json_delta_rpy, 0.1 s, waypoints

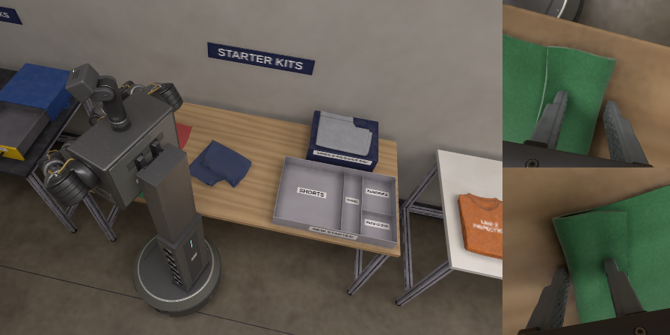R 491 -190 16, -9 -3 -100, -94 -34 9, 38. L 439 -29 17, -8 -3 -100, 93 34 -9, 38. Base. Camera -756 520 1681, 27 -52 -81, -85 -52 5

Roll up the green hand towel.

{"right": {"position": {"x": -3.4, "y": -2.1, "z": -2.0}, "rotation": {"roll": 0.1, "pitch": -0.1, "yaw": 0.0}, "grip": 0.26}, "left": {"position": {"x": -3.4, "y": -2.1, "z": -2.0}, "rotation": {"roll": 0.0, "pitch": -0.1, "yaw": 0.0}, "grip": 0.23}, "base": {"forward": -0.5, "left": 0.0, "turn_left": 0.0}}
